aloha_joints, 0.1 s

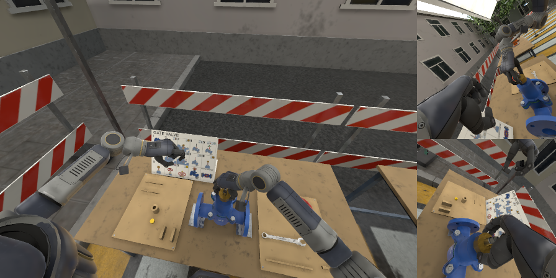R joints 38 35 -79 96 48 -67 -21, 427 0 1015, 0 0 -100, 41 91 0, 42, tips 15 18 124, 24 74 125, 5 76 125, -10 40 61, -21 40 55. L joints 75 60 -88 87 120 -60 -74, 478 202 1122, 17 -42 -89, -33 83 -45, 13, tips 18 -27 107, 17 -67 107, 6 -43 74, -10 -40 66, -22 -39 59. Torso joints 775. Base. Camera 114 16 1639, 70 12 -70, 17 -99 0
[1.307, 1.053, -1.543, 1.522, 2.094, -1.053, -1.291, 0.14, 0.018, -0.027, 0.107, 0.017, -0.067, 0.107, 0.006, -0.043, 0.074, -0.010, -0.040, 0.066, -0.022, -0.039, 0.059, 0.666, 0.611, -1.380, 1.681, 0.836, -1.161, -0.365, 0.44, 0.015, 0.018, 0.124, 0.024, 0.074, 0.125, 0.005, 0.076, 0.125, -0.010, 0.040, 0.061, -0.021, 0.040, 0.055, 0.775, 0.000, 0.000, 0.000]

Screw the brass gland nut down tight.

[1.308, 1.053, -1.543, 1.523, 2.094, -1.053, -1.291, 0.14, 0.018, -0.027, 0.107, 0.017, -0.067, 0.107, 0.006, -0.043, 0.074, -0.010, -0.040, 0.065, -0.022, -0.039, 0.059, 0.649, 0.441, -1.379, 1.797, 0.354, -1.223, 0.151, 0.28, 0.017, 0.039, 0.120, 0.022, 0.063, 0.123, 0.005, 0.062, 0.121, -0.010, 0.040, 0.059, -0.021, 0.040, 0.053, 0.775, 0.000, 0.000, 0.000]
